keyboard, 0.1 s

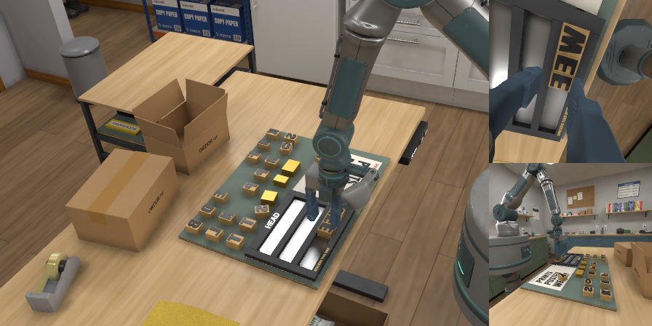R 115 922 918, -1 100 0, 87 1 -50, 40. Base. Camera 982, -6 62 78, 99 10 0

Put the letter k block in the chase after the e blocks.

> a5 r2 w21
